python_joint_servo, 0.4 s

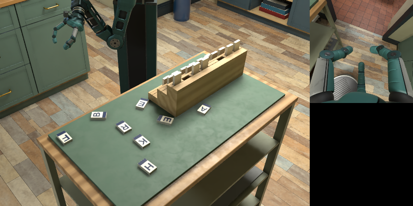R joints 87 9 141 81 -109 98, 284 -306 988, 61 -45 -66, -72 -65 -22, 51, tips 0 -34 152, 29 17 153, -29 17 153. Torso joints 610. Base. Camera 1662 195 1776, -77 -4 -63, -5 100 0
arm.servo_j([1.518, 0.163, 2.465, 1.408, -1.904, 1.711])
arm.gripper.move(0.051)
arm.move_thumb(0.000, -0.034, 0.152)
arm.move_index(0.029, 0.017, 0.153)
arm.move_middle(-0.029, 0.017, 0.153)
torso.move(0.610)
base.move(0.000, 0.000, 0.000)

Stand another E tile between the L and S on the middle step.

arm.servo_j([1.176, 0.143, 2.489, 1.366, -1.894, 1.804])
arm.move_thumb(0.000, -0.034, 0.153)
